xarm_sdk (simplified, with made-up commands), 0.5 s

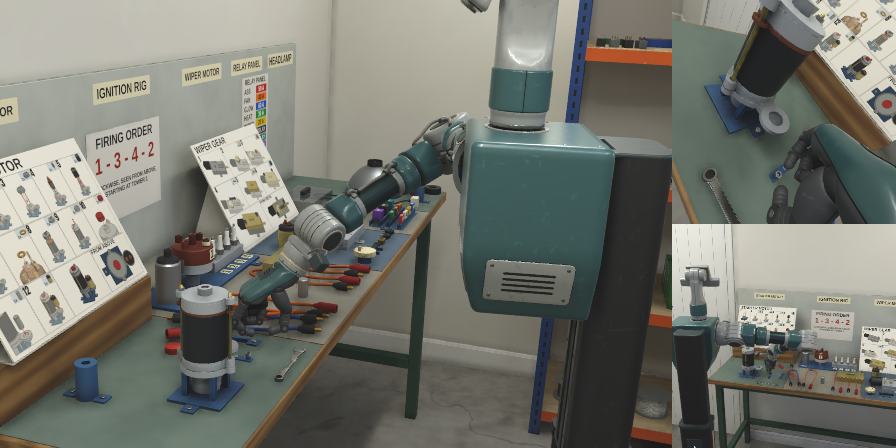R 436 -279 50, 0 0 -100, 95 32 0, 11, tips 17 28 106, 17 65 108, 7 43 74, -10 40 66, -21 39 59. Base. Camera 159 1017 656, 11 -95 -28, -99 -13 4
arm.set_servo_cartesian([436.5, -279.3, 49.9, -180.0, -0.2, 108.9])
arm.set_gripper_position(96)
arm.move_thumb(17.5, 28.4, 106.4)
arm.move_index(17.4, 65.2, 108.0)
arm.move_middle(6.6, 43.3, 74.1)
arm.move_ring(-9.7, 39.9, 65.9)
arm.move_little(-21.5, 39.4, 59.3)
base.move(0.0, 0.0, 0.0)

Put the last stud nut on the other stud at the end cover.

arm.set_servo_cartesian([437.0, -280.0, 44.0, -180.0, 0.0, 108.9])
arm.set_gripper_position(99)
arm.move_thumb(17.4, 28.4, 106.4)
arm.move_index(17.7, 64.4, 108.0)
arm.move_middle(6.6, 43.3, 74.3)
arm.move_ring(-9.7, 39.8, 65.9)
arm.move_little(-20.9, 39.4, 58.6)
base.move(-0.1, 0.0, 0.0)
